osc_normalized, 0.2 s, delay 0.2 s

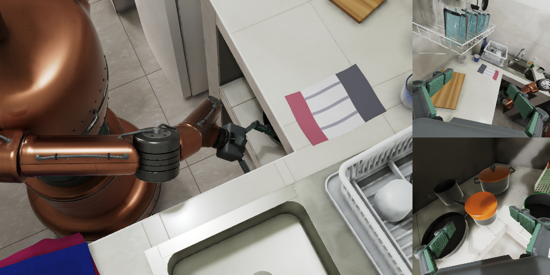R 668 140 605, 82 19 -55, 22 -98 0, 138. L 485 535 1259, 76 -46 -47, -50 -86 3, 138. Camera 740 -413 2113, -17 33 -93, 93 35 -5

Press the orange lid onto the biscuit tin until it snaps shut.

[-0.004, -0.002, 0.001, 0.000, 0.000, 0.000, -1.00, 0.000, 0.000, 0.000, 0.000, 0.000, 0.000, -1.00]
